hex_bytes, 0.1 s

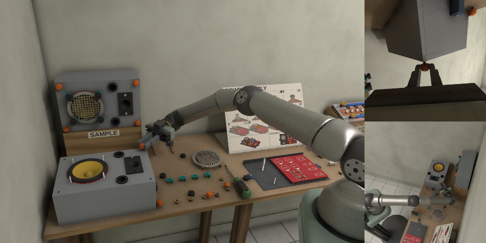R -122 527 852, -56 11 -82, 82 0 -57, 20. Base. Camera 670, 2 45 89, 100 -4 0

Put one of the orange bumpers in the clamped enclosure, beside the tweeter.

8097FF807800800800FF0800800800
